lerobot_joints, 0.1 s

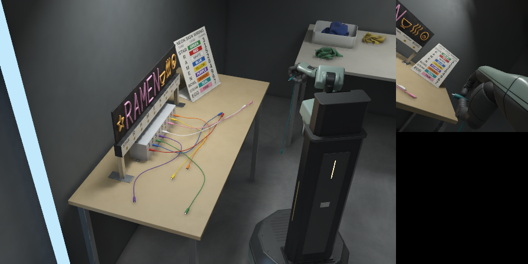R joints 33 52 132 75 -103 3, 553 -20 1030, 50 43 -75, 56 51 66, 0, tips 22 45 128, 25 69 131, 8 54 76, -13 52 68. Torso joints 285. Base. Camera -1654 845 2305, 80 -11 -59, -14 -99 0
{"j1.pos": 32.9, "j2.pos": 52.1, "j3.pos": 131.6, "j4.pos": 75.4, "j5.pos": -103.0, "j6.pos": 2.8, "grip.pos": 0, "thumb_x.pos": 22.0, "thumb_y.pos": 44.7, "thumb_z.pos": 128.2, "index_x.pos": 24.6, "index_y.pos": 68.9, "index_z.pos": 131.0, "middle_x.pos": 8.4, "middle_y.pos": 53.8, "middle_z.pos": 75.7, "ring_x.pos": -13.4, "ring_y.pos": 52.3, "ring_z.pos": 67.5, "t1.pos": 285.0, "forward.pos": 0.0, "left.pos": 0.0, "turn_left.pos": 0.0}

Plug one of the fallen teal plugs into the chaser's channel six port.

{"j1.pos": 32.9, "j2.pos": 51.4, "j3.pos": 131.9, "j4.pos": 75.3, "j5.pos": -102.8, "j6.pos": 2.3, "grip.pos": 0, "thumb_x.pos": 22.4, "thumb_y.pos": 50.5, "thumb_z.pos": 125.5, "index_x.pos": 25.3, "index_y.pos": 64.1, "index_z.pos": 128.5, "middle_x.pos": 8.4, "middle_y.pos": 53.1, "middle_z.pos": 75.6, "ring_x.pos": -13.4, "ring_y.pos": 51.7, "ring_z.pos": 67.4, "t1.pos": 308.6, "forward.pos": 0.0, "left.pos": 0.0, "turn_left.pos": 0.0}
